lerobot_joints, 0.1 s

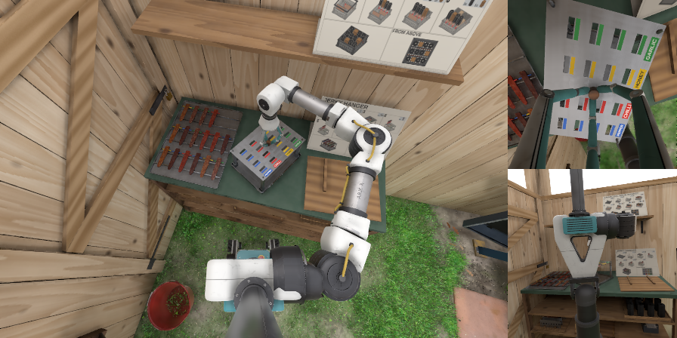R joints 99 28 -101 78 -82 86 22, 584 -79 199, -1 -3 -100, -89 -45 2, 15, tips 0 -12 199, 14 9 199, -11 7 199. Torso joints 443. Base. Camera 44 -7 1085, 41 0 -91, -1 -100 0
{"j1.pos": 99.2, "j2.pos": 28.1, "j3.pos": -101.3, "j4.pos": 77.9, "j5.pos": -81.9, "j6.pos": 86.3, "j7.pos": 22.2, "grip.pos": 9, "thumb_x.pos": 0.0, "thumb_y.pos": -12.1, "thumb_z.pos": 198.9, "index_x.pos": 14.2, "index_y.pos": 8.6, "index_z.pos": 199.2, "middle_x.pos": -11.5, "middle_y.pos": 7.3, "middle_z.pos": 198.7, "t1.pos": 443.0, "forward.pos": 0.0, "left.pos": 0.0, "turn_left.pos": 0.0}

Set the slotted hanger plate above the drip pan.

{"j1.pos": 99.2, "j2.pos": 28.1, "j3.pos": -101.3, "j4.pos": 78.0, "j5.pos": -81.9, "j6.pos": 86.3, "j7.pos": 22.2, "grip.pos": 8, "thumb_x.pos": 0.0, "thumb_y.pos": -12.7, "thumb_z.pos": 199.4, "index_x.pos": 14.8, "index_y.pos": 8.6, "index_z.pos": 199.7, "middle_x.pos": -12.0, "middle_y.pos": 7.4, "middle_z.pos": 199.3, "t1.pos": 443.0, "forward.pos": 0.1, "left.pos": 0.0, "turn_left.pos": 0.0}
